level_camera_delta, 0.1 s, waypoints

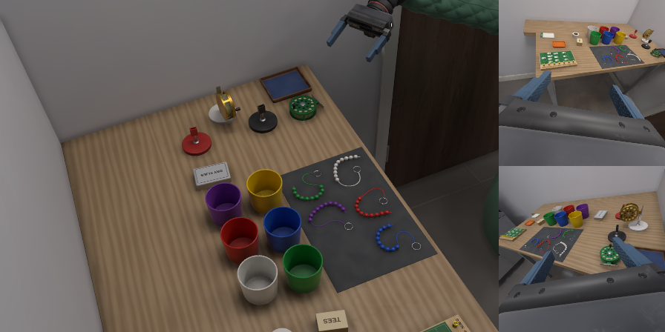R 163 989 1260, -61 31 -73, -76 3 65, 110. L 609 945 605, -91 41 0, 4 7 100, 110. Camera 1972, -7 75 66, 100 10 0

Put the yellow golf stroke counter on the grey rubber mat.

hold
